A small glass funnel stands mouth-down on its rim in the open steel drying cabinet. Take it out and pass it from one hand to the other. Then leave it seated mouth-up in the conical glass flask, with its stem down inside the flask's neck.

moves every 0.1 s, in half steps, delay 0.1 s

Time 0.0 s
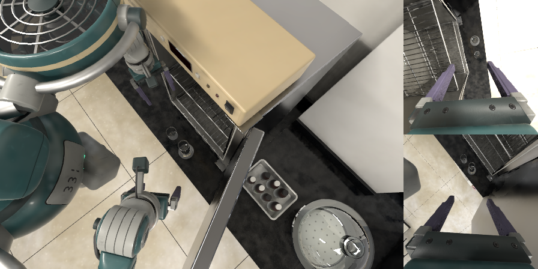C572 R470636257499596529600503492080e452601193 L462655332513599490417505445080e413606374

hold
R500504500 L500504500
R500516500e500516500 L500516500e500516500
R500532500e500532500 L500532500e500534500
R500546500e500546500 L500546500e500546500
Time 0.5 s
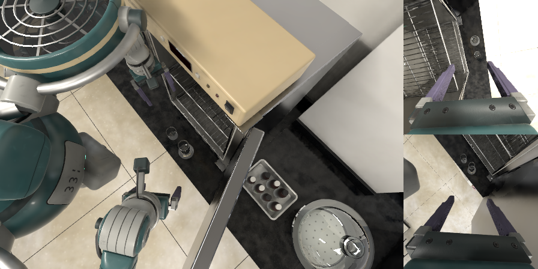C572 R470639257499596529600503492080e452602193 L462657332513599490417505445080e413607374

R500554500e500550498 L500554500e498548500
R500554500e500552498 L500556500e498548500
R500548500e500548500 L500548500e500548500
R500548500e500548500 L500548500e500548500
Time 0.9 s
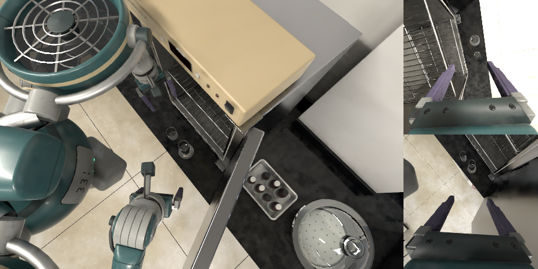C572 R470651257499596529600503492080e452615193 L462669332513599490417505445080e413619374

R500548500e500548500 L500548500e500548500
R500548500e500548500 L500548500e500548500
R500542500e500544500 L500540500e500546500
R500532500e502536502 L500532500e502540500
